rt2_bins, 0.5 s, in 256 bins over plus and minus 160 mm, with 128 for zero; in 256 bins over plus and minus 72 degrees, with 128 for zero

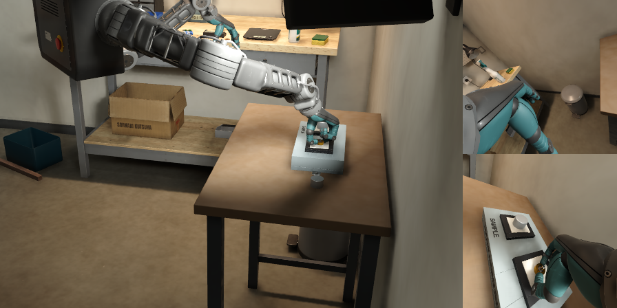R 516 -495 55, -2 0 -100, 99 -12 -1, 9, tips 17 30 106, 18 64 108, 7 44 69, -10 41 61. L 632 187 187, 0 0 -100, -100 0 0, 96, tips 15 12 123, 21 -106 124, 4 -106 125, -13 -107 122. Base. Camera -580 -1599 740, 52 74 -42, 82 -57 1

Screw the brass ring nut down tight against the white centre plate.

0 127 129 128 127 127 46 255 128 128 128 128 128 128 128 128 124 128 129 126 128 128 128 128 128 128 0 128 128 128 128 128 128 128 128 128 128 128 128 128 128 128
